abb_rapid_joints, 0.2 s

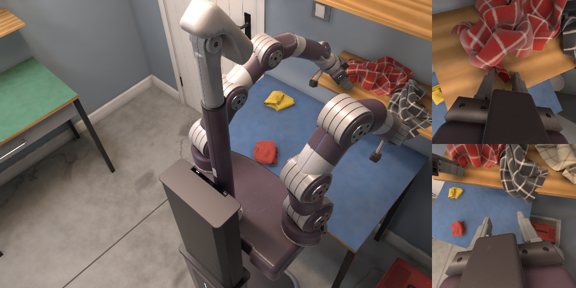R joints 13 -10 30 116 81 25 -106, 474 -194 1173, 66 26 -70, 36 -93 -1, 58. L joints -9 34 15 74 32 25 -47, 648 47 1119, 52 -31 -80, -51 -86 0, 41. Torso joints 785. Base. Camera -405 -420 2066, 41 51 -76, 70 -70 -9
T_ROB_R: MoveAbsJ [13.4,-10.0,30.1,116.2,81.5,24.5,-106.4], vmax, fine, tool0;
T_ROB_R: g_MoveTo 57.8;
T_ROB_L: MoveAbsJ [-8.8,33.8,15.4,74.2,32.4,24.8,-47.3], vmax, fine, tool0;
T_ROB_L: g_MoveTo 40.7;
Set_torso [785.0];
Set_base [0.0,0.0,0.0];

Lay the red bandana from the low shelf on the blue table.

T_ROB_R: MoveAbsJ [13.9,-10.1,29.2,117.6,80.9,24.5,-106.6], vmax, fine, tool0;
T_ROB_R: g_MoveTo 62.8;
T_ROB_L: MoveAbsJ [-8.8,33.7,15.8,73.8,32.2,24.8,-47.0], vmax, fine, tool0;
Set_torso [784.0];
Set_base [0.0,-0.1,0.0];
